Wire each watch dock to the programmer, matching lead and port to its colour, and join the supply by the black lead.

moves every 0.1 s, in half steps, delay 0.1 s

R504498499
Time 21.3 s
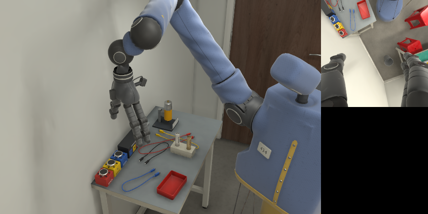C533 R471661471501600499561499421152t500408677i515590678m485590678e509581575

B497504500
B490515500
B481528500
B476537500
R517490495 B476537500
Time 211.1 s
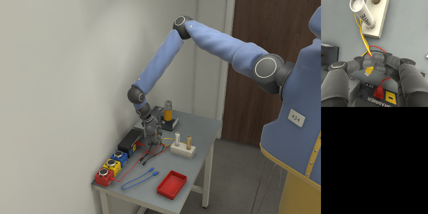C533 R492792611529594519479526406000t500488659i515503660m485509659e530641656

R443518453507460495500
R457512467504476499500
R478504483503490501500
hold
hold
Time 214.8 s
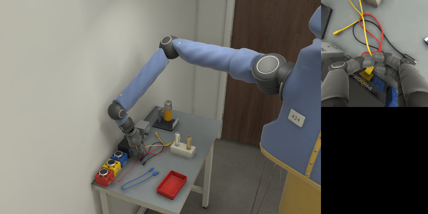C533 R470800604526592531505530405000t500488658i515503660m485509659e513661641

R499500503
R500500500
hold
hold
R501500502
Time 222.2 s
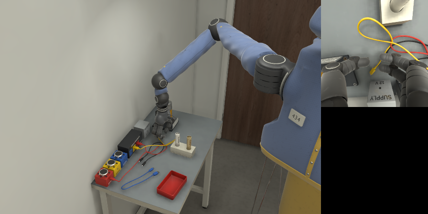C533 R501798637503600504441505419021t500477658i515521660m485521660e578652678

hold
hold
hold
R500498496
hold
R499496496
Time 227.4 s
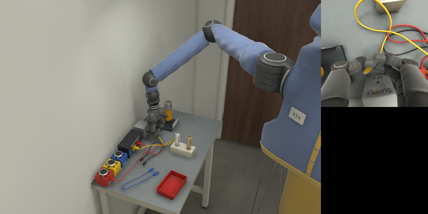C533 R491800640509599494441501419000t500493658i515506659m485507660e570654675

R488444430504480500500e476500492
R494432429504472500500e476488492
R494444423504470500500e463494489
R484460414506470500500e436496478
R468482407506470500500e414502467
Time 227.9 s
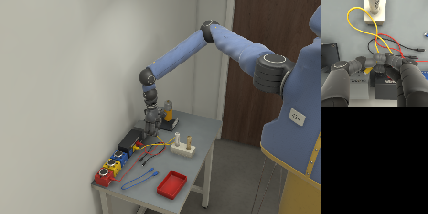C533 R489787625509600498455502411000t500493658i515506659m485507660e565653674

R454496400505468502500e400498459
R452504399505468502500e392498450
R456506399504470500500e395506444
R454500400503470503500
R455506402504470505500
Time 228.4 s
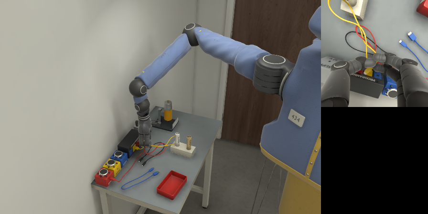C533 R479785600507600506483507402000t500493658i515506659m485507660e540654662

R461520406504470505500
R464534409504470505500
R467540410502470506500
R471538419502474506500
R478528433501482504500
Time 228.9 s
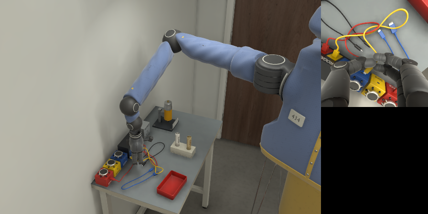C533 R466793571500599511514511402000t500493658i515506659m485507660e515655643

R484518448501490502500
R494508472499496503500
R501500491
hold
hold
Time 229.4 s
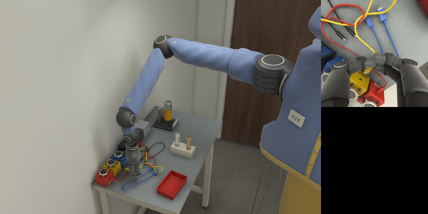C533 R462798560498599512523512403000t500493658i515506659m485507660e506657634

hold
hold
hold
R504496500
hold
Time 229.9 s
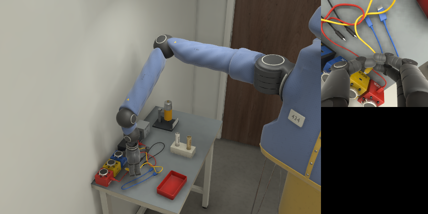C533 R462798560497599512523512403000t500493658i515506659m485507660e506657634

hold
hold
R486500503500498500500
R473504508e489496489
R473504508
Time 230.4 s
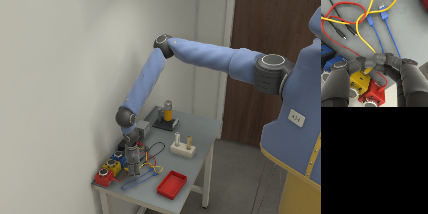C533 R460799561498599512523512403000t500493658i515506659m485507660e506657634

R479500506500500500500
hold
hold
hold
hold
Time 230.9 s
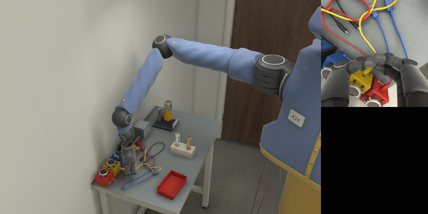C533 R456799562498599512523512404000t500493658i515506659m485507660e504656632

hold
R497496497504506509500
R492494497506510515500
R492496497504508511500
R495500498
R496502500501500502500
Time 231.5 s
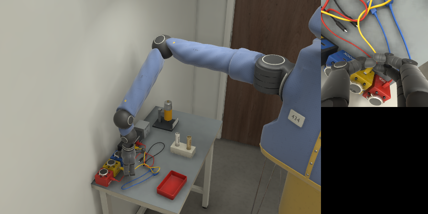C533 R455799561492599514518516403000t500493658i515506659m485507660e504657631

R494502502
R496502501
R496502500
R497500499
R500500500
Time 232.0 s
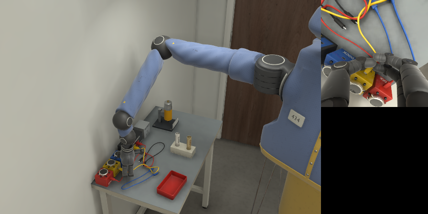C533 R453801562491599515518516403000t500493658i515506659m485507660e503657630

hold
hold
hold
R500498500
hold
R500498500
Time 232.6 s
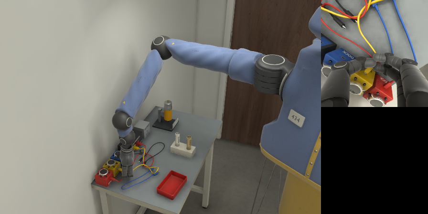C533 R452801562491599515518516403000t500493658i515506659m485507660e503657630

hold
hold
R500498500
R498500501
hold
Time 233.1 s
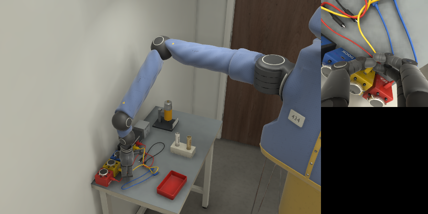C533 R452802562491599515518516403000t500493658i515506659m485507660e502657630

hold
hold
R499498503
R496498501
R498498501
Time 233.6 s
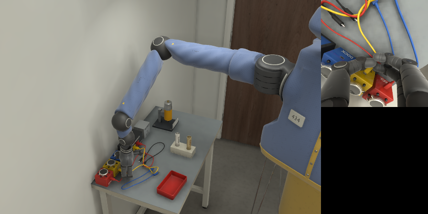C533 R452802562491599515518516403000t500493658i515506659m485508660e502657630

hold
hold
R499496503
hold
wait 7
R499494503
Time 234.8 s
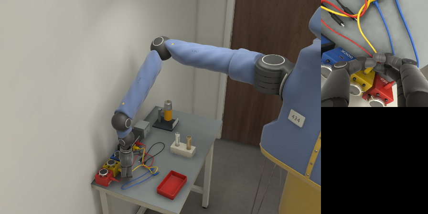C533 R451803562491599515518516403000t500493658i515506659m485508660e502657629

R498492505
R496492506
R496492506
R494492507
R494494507
